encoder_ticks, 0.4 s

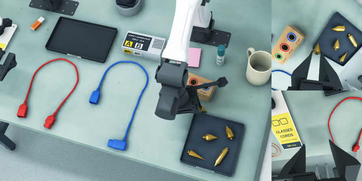R joints 1 25 75 81 92 1, 397 -296 116, -1 -3 -100, -1 100 -3, 75. L joints -1 16 99 68 98 -71, 371 373 76, -5 14 -99, 94 35 0, 26. Camera 889 510 1271, -39 -26 -89, -32 94 -13
2063,2336,2900,2966,3090,2059,75,2032,2227,3173,2825,3163,1242,26

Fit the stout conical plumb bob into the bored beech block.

2063,2336,2900,2966,3090,2059,75,1972,2082,3247,2847,3007,1218,16
